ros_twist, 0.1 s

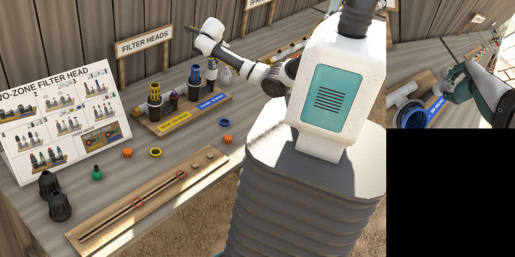R 471 -486 155, -1 1 -100, 7 -100 -1, 35, tips 15 21 124, 24 71 125, 7 72 126, -10 41 63, -21 39 57. Base. Camera -16 839 987, 29 -70 -65, -90 -43 6

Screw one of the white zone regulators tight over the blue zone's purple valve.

twist: {linear: {x: 0.003, y: 0.006, z: 0.001}, angular: {x: -0.03, y: 0.05, z: 1.99}}
gripper: {position: 0.035}
thumb: {thumb_x: 0.000, thumb_y: 0.000, thumb_z: 0.000}
index: {index_x: 0.000, index_y: 0.000, index_z: 0.000}
middle: {middle_x: 0.000, middle_y: 0.000, middle_z: 0.000}
ring: {ring_x: 0.000, ring_y: 0.000, ring_z: 0.000}
little: {little_x: -0.005, little_y: 0.000, little_z: 0.011}
cmd_vel: {linear: {x: 0.000, y: 0.000}, angular: {z: 0.00}}
